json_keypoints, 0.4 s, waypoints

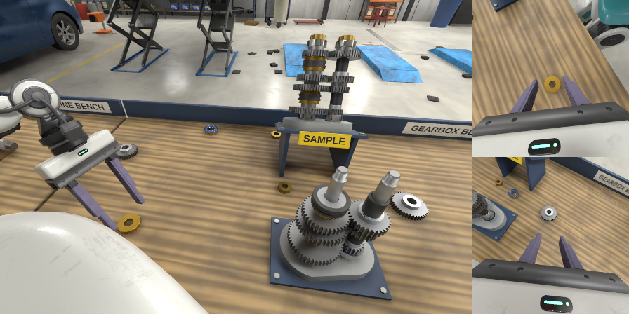R 593 -175 146, 33 45 -83, 81 -58 0, 47. L 211 433 47, 9 -42 -90, -98 -22 0, 65. Base. Head 40 40. Camera 135 55 454, 58 49 -64, 65 -76 0
{"right": {"points": [554.0, -229.7, 245.8, 566.0, -155.8, 146.2, 620.2, -194.5, 146.3]}, "left": {"points": [199.9, 482.9, 155.3, 168.8, 423.5, 47.1, 252.3, 441.8, 46.7]}, "base": [0.0, 0.0, 0.000], "head": [0.701, 0.701]}

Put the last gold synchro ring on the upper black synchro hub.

{"right": {"points": [554.0, -229.6, 245.1, 565.9, -155.8, 145.4, 620.1, -194.5, 145.6]}, "left": {"points": [195.8, 483.4, 147.2, 166.2, 420.7, 40.4, 249.4, 439.9, 40.2]}}
